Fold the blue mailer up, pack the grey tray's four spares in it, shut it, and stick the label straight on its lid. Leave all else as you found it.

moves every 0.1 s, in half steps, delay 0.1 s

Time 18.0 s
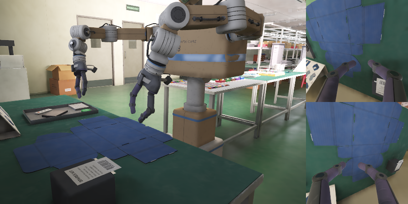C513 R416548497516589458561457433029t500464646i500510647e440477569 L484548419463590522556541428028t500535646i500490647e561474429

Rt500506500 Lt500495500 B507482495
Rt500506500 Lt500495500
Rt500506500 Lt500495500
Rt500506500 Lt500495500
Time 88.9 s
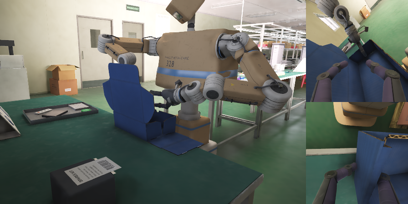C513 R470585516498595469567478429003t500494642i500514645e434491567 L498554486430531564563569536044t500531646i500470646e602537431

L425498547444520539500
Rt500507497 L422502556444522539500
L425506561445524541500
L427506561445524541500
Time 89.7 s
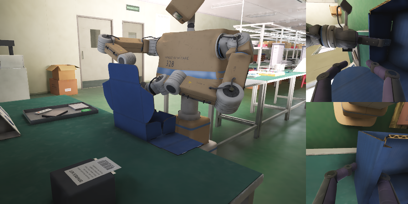C513 R470585516498595469567478429003t500494642i500514645e434490567 L467557506428538558519592465045t500531646i500469646e566541442

L493530509
L506528497
L507526495
L506526497t500507502
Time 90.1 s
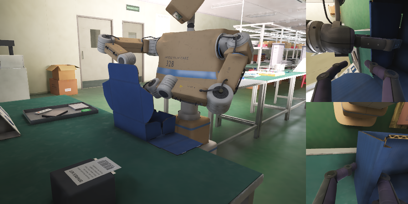C513 R469585516498595469567478429003t500494642i500514645e434490567 L462561510428538558518591464039t500525645i500469646e562543446

L506524499t500512503
L506520501t500517504
L504518503t500522504
Lt500525505
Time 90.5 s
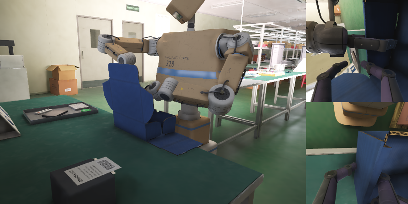C513 R469585516498595469567478429003t500494642i500514645e434491567 L462564510427537558518591464031t500517642i500469646e563544447

L504514503t500529505
Lt500532505
Rt500506498i500482492 L502514504t500534504
L502514504t500535503
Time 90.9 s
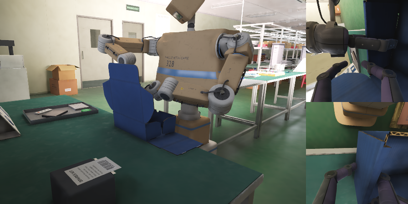C513 R469585516498595469567478429003t500494642i500514645e434491567 L462563510427537558518591464033t500519643i500469646e563544447

Lt500536503
Lt500536503
Lt500537502
Lt500538501
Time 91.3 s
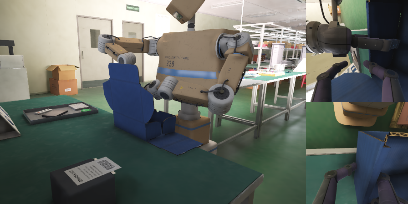C513 R469585516498595469567478429003t500494642i500514645e434491567 L462562510427537558518591464038t500524644i500469646e563543446

Lt500539501
Lt500539501
Lt500539500
Lt500539500
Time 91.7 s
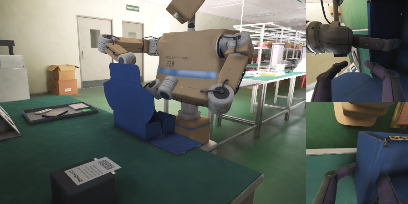C513 R469585516498595469567478429003t500494642i500514646e434491567 L462562510427537558518592464040t500526644i500469646e563543446

Lt500539500
Rt500505498i500485493 L504522500t500539500
Rt500502500i500494498 L500502502t500540500
R502498502t500499500i500501500 L497476504e487484492
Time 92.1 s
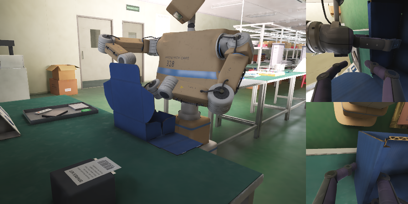C513 R469585516498595469567478429003t500494642i500514646e434491567 L462561510427537558518591464041t500527645i500469646e562543446

Rt500497500i500503500 L495454505
R504492502t500495500i500504499 L498448500t500525497
R504462502t500480502i500514499 L531458476502498498500t500514498
R504426500504500502500t500480503i500516499 L572478449503498496500t500495501
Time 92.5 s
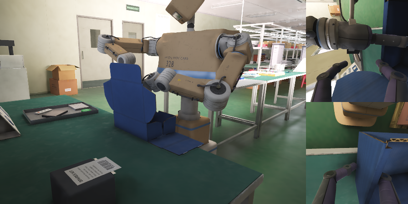C513 R469585516498595469567478429011t500491642i500519646e434490567 L461554511428538558519591464074t500560646i500469646e559539445

R506404497506500503500t500484503i500510501 L600494427505496495500t500475502
R509396495506500503500e520412500 L611502416505496493500t500471501
R523420475501500494500t500497501i500499501e518440498 L611506418505496491500t500477499
R540448451496498482500t500498500 L611508418505496491500
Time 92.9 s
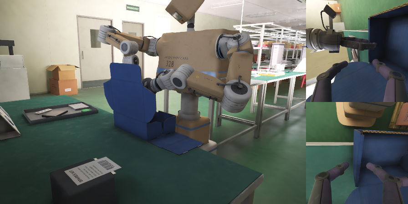C513 R470567516497596472567481429044t500471646i500532646e437476567 L478551498427539556524591467056t500542647i500469646e576538434

R554474431493496475500 L613508420503492494500
R557490425491496473500 L615506422503490496500
R548520434489496477500 L619506421502486498500e658432493
R532552450490498483500 L618506423502486500500e654412506
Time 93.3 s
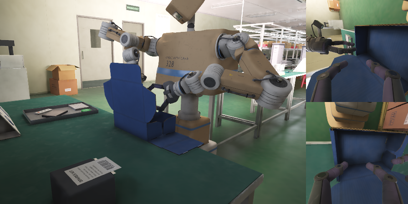C513 R480561503511594468565469431044t500469646i500531647e439475563 L500553481426542553530591470045t500531646i500469646e605531428

R516578468491500491500 L612508430502486500500e637394516
R507590477491500493500 L611514436502486500500
R501578490 L603530455502484500500
R500558498 L594548479502484500500
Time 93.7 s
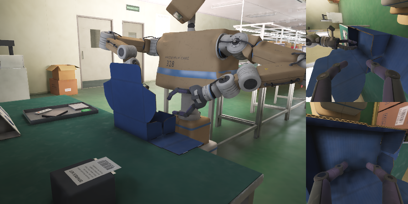C513 R485574494520591463562459433044t500469646i500530647e439489558 L524555466421542545533591475045t500531646i500469646e633510430

R500542502e502526496 L584562498504482500500
R500540504 L581572506504480500500
R498524502 L578576511502482500500
R498518504t500493503 L576578511502482500500
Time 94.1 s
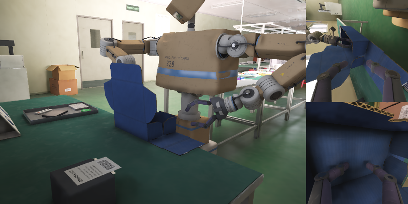C513 R485584493520590462562458434038t500475644i500530647e439496557 L542567463416541536537591481045t500531646i500469646e640497434

Rt500488504 L565584506502484498500
Rt500485505 L548588500500488498500
Rt500483505 L527596493
Rt500480506 L512600486500498500500
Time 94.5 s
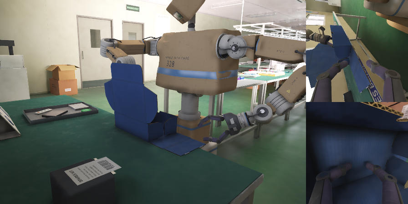C513 R485585493520590462562458434034t500479642i500530647e439496557 L555585464413541527539591486045t500531646i500469646e642505436

Rt500479506 L493580477
Rt500477505 L478554470
Rt500476505 L465526464
Rt500475504 L459512463
